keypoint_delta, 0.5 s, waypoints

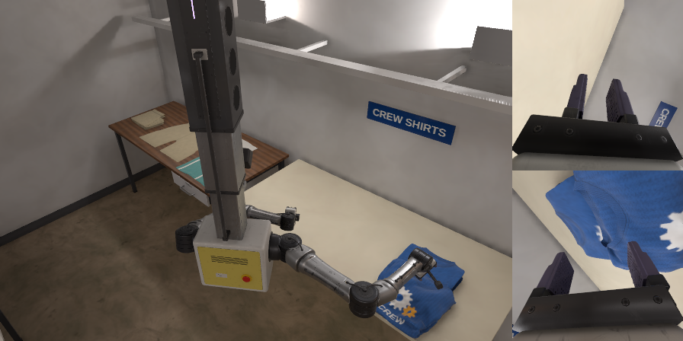R 658 1329 1127, 41 83 38, -76 54 -36, 77. L 112 1358 1594, 22 40 89, 10 -91 39, 30. Base. Camera 1529, -4 55 83, 100 7 0

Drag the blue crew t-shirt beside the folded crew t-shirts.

R573503591414588443402491387 L501500500 B500500500
